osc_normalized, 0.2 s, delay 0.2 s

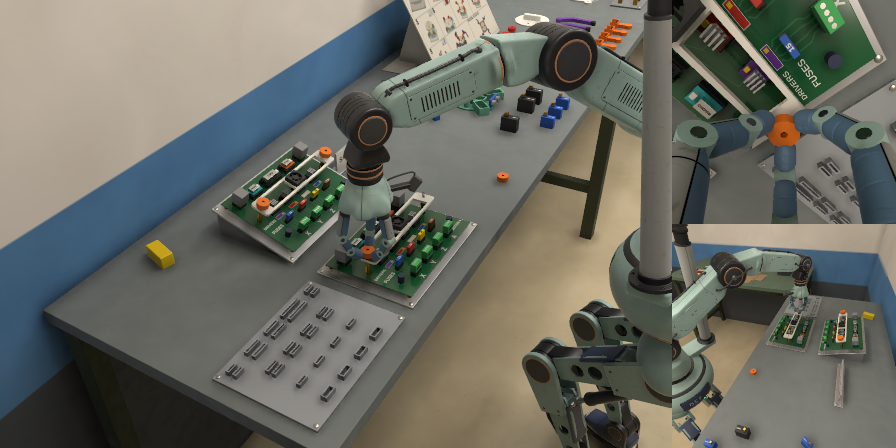R 222 595 67, -1 1 -100, -62 78 1, 17, tips 0 -17 146, 14 8 146, -14 9 146. Base. Camera -500 1229 820, 64 -50 -59, -65 -76 -6

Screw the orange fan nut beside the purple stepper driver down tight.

[0.000, 0.000, 0.000, -0.006, -0.003, -0.700, 0.81, 0.000, 0.000, 0.000, 0.000, 0.000, 0.000, 0.000, 0.000, 0.000, 0.000, 0.000, 0.000]
